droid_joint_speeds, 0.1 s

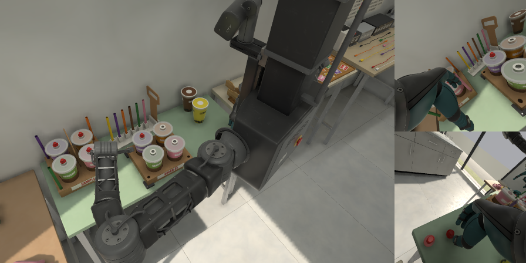R joints 42 84 -84 119 108 -47 -91, 271 -296 54, 0 0 -100, -25 97 0, 26, tips 15 27 124, 24 67 126, 6 67 125, -10 40 66. L joints 87 93 -101 125 70 -42 19, 451 364 223, 0 0 -100, -94 34 0, 89, tips 14 5 124, 24 -98 126, 6 -99 125, -10 -40 66. Torso joints 449. Base. Camera -206 662 1151, 41 -53 -74, -75 -66 6

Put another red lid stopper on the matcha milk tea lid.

[-0.09, -0.14, -0.05, -0.18, -0.01, 0.10, -0.10, 0.80, 0.001, 0.018, 0.000, 0.000, -0.024, 0.004, 0.000, -0.027, 0.004, 0.000, 0.000, 0.000, 0.00, -0.01, 0.00, -0.01, 0.00, 0.00, 0.00, 0.08, 0.000, 0.000, 0.000, 0.000, 0.000, 0.000, 0.000, 0.000, 0.000, 0.000, 0.000, 0.000, 0.000, 0.000, 0.000, 0.00]
